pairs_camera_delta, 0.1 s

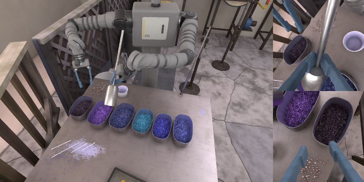R -332 -45 1081, 12 92 37, -95 21 -22, 50. L -135 -57 994, -56 37 74, 82 15 55, 13. Camera 874, 1 -71 -70

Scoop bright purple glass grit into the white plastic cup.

R: position x=+0 y=+0 z=+0 rotation rx=-0.1 ry=+0.0 rz=-0.1 | L: position x=-36 y=+9 z=+4 rotation rx=-6.5 ry=+6.7 rz=+3.8 grip=-12
